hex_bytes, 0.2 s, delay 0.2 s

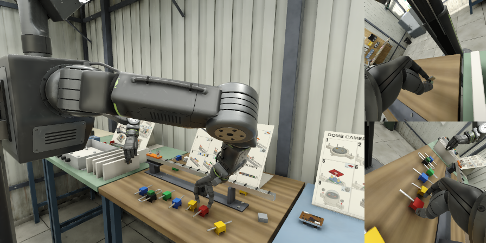R 74 409 686, 0 100 0, -75 0 66, 20, tips 13 17 105, 13 62 105, 6 36 62, -8 34 55, -18 33 50. L -258 357 962, -1 100 0, -4 0 100, 4, tips 13 -26 104, 14 -48 106, 6 -36 58, -8 -34 51, -18 -34 46. Base. Camera 454, 0 17 99, 100 1 0

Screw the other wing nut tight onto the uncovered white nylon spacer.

800800800800800800C118008008008008008008008008008008008008008008006498EF6D17E780A5A9FFF800800800800800800800800800800800800800800800800800800
